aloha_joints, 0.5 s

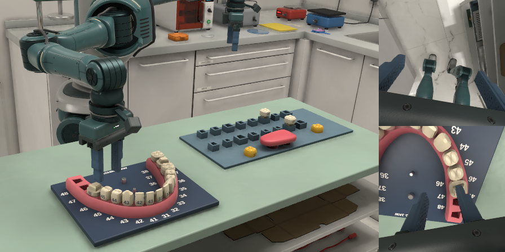R joints 94 124 -87 74 -94 96 -13, 69 -739 82, -1 1 -100, -61 -80 0, 43. L joints 98 32 -84 98 -82 99 -113, 454 112 159, 0 0 -100, 0 -100 0, 110. Torso joints 359. Base. Camera 156 -1612 560, 8 92 -39, 100 -7 5
[1.714, 0.559, -1.464, 1.711, -1.424, 1.734, -1.971, 1.00, 1.632, 2.159, -1.521, 1.289, -1.635, 1.668, -0.224, 0.39, 0.359, 0.000, 0.000, 0.000]

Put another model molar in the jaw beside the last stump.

[1.706, 0.561, -1.468, 1.716, -1.431, 1.726, -1.970, 1.00, 1.651, 2.097, -1.553, 1.616, -1.608, 1.672, -0.058, 0.39, 0.364, 0.000, 0.000, 0.000]
